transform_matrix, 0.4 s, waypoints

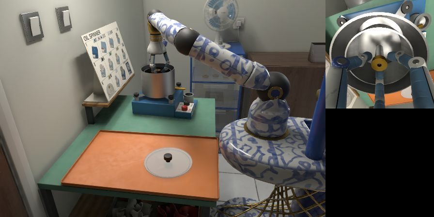R 535 -309 203, 0 0 -100, -69 72 0, 36, tips 0 -26 147, 22 13 147, -23 13 147. Base. Camera 277 889 594, 18 -88 -44, -98 -18 -4
matrix: -0.723 -0.691 0.001 0.535 -0.691 0.723 -0.001 -0.309 0.000 -0.002 -1.000 0.203; gripper: 0.036; thumb: 0.000 -0.026 0.147; index: 0.022 0.013 0.147; middle: -0.023 0.013 0.147
base: 0.000 0.000 0.000

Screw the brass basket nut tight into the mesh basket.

matrix: 0.036 -0.999 0.000 0.537 -0.999 -0.036 0.000 -0.309 0.000 0.000 -1.000 0.205; index: 0.023 0.013 0.147
